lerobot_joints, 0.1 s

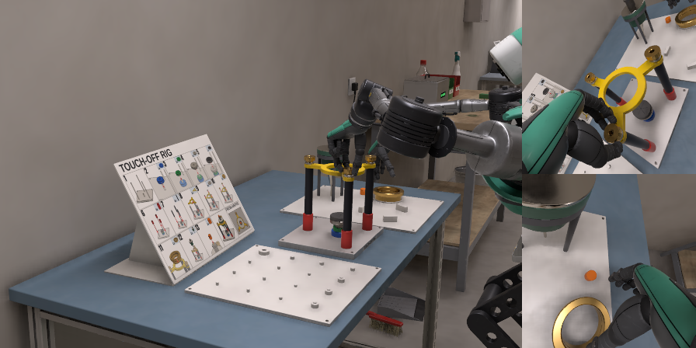R joints 105 65 -105 77 -99 71 -132, 561 -453 69, -27 18 -94, 78 -53 -33, 96, tips 15 -12 123, 21 103 125, 4 103 125, -12 103 121, -27 97 106. L joints 123 54 -100 121 85 -61 37, 473 86 215, 0 1 -100, -84 55 0, 27, tips 16 -24 124, 24 -66 125, 4 -65 125, -10 -43 56, -22 -41 51. Torso joints 227. Base. Camera -88 1592 587, 46 -86 -24, -88 -47 1
{"right_j1.pos": 105.4, "right_j2.pos": 65.4, "right_j3.pos": -104.7, "right_j4.pos": 76.5, "right_j5.pos": -98.6, "right_j6.pos": 70.5, "right_j7.pos": -132.2, "right_grip.pos": 100, "right_thumb_x.pos": 15.0, "right_thumb_y.pos": -12.1, "right_thumb_z.pos": 122.8, "right_index_x.pos": 21.3, "right_index_y.pos": 102.8, "right_index_z.pos": 125.1, "right_middle_x.pos": 3.8, "right_middle_y.pos": 102.7, "right_middle_z.pos": 125.0, "right_ring_x.pos": -12.3, "right_ring_y.pos": 103.2, "right_ring_z.pos": 121.5, "right_little_x.pos": -27.4, "right_little_y.pos": 96.8, "right_little_z.pos": 106.1, "left_j1.pos": 122.6, "left_j2.pos": 54.2, "left_j3.pos": -99.6, "left_j4.pos": 120.5, "left_j5.pos": 85.5, "left_j6.pos": -61.2, "left_j7.pos": 37.3, "left_grip.pos": 28, "left_thumb_x.pos": 15.6, "left_thumb_y.pos": -24.3, "left_thumb_z.pos": 124.4, "left_index_x.pos": 23.6, "left_index_y.pos": -66.2, "left_index_z.pos": 124.9, "left_middle_x.pos": 4.0, "left_middle_y.pos": -65.4, "left_middle_z.pos": 124.9, "left_ring_x.pos": -10.1, "left_ring_y.pos": -43.0, "left_ring_z.pos": 56.0, "left_little_x.pos": -21.7, "left_little_y.pos": -41.4, "left_little_z.pos": 51.3, "t1.pos": 227.0, "forward.pos": 0.0, "left.pos": 0.0, "turn_left.pos": 0.0}

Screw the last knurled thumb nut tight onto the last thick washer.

{"right_j1.pos": 104.9, "right_j2.pos": 65.4, "right_j3.pos": -104.8, "right_j4.pos": 76.5, "right_j5.pos": -98.8, "right_j6.pos": 69.8, "right_j7.pos": -132.0, "right_grip.pos": 84, "right_thumb_x.pos": 15.0, "right_thumb_y.pos": -2.4, "right_thumb_z.pos": 124.4, "right_index_x.pos": 21.3, "right_index_y.pos": 92.6, "right_index_z.pos": 125.5, "right_middle_x.pos": 3.8, "right_middle_y.pos": 90.2, "right_middle_z.pos": 125.0, "right_ring_x.pos": -12.3, "right_ring_y.pos": 91.2, "right_ring_z.pos": 121.4, "right_little_x.pos": -27.5, "right_little_y.pos": 89.0, "right_little_z.pos": 109.5, "left_j1.pos": 123.5, "left_j2.pos": 53.9, "left_j3.pos": -97.8, "left_j4.pos": 118.9, "left_j5.pos": 88.6, "left_j6.pos": -62.7, "left_j7.pos": 34.5, "left_grip.pos": 34, "left_thumb_x.pos": 14.9, "left_thumb_y.pos": -21.6, "left_thumb_z.pos": 123.4, "left_index_x.pos": 23.6, "left_index_y.pos": -69.7, "left_index_z.pos": 124.9, "left_middle_x.pos": 4.2, "left_middle_y.pos": -69.2, "left_middle_z.pos": 124.9, "left_ring_x.pos": -10.2, "left_ring_y.pos": -43.3, "left_ring_z.pos": 55.7, "left_little_x.pos": -20.9, "left_little_y.pos": -40.6, "left_little_z.pos": 52.0, "t1.pos": 227.1, "forward.pos": -0.2, "left.pos": 0.0, "turn_left.pos": 0.0}
